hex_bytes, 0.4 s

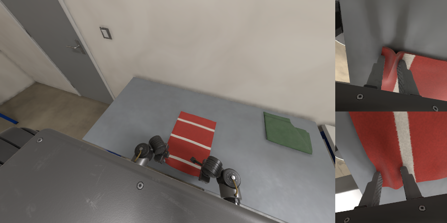R 208 811 117, 0 100 0, 38 0 93, 33. L -19 810 210, 16 99 -6, 38 0 92, 23. Base. Head 20 54. Camera 1626, 0 81 58, 100 0 0

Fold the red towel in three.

7FF84D7FF8117F9803DB37FC84E8017FB805803F1A800800800800800
